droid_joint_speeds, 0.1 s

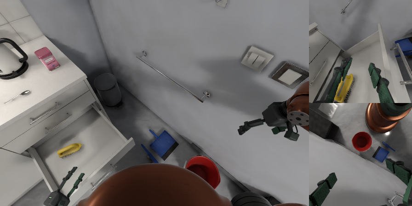R joints 127 121 -107 139 109 -92 41, 372 -450 518, 0 1 -100, -1 100 1, 138. L joints -51 40 -6 107 3 28 143, 266 451 174, 90 -27 -34, -43 -42 -80, 54. Torso joints 310. Camera 142 -1 1119, 54 -1 -84, -2 -100 0

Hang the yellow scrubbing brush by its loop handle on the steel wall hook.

[0.00, 0.00, 0.00, 0.00, 0.00, 0.00, 0.00, 0.00, 0.27, 0.18, 0.14, -0.28, 0.10, -0.28, 0.04, 0.61, 0.000]
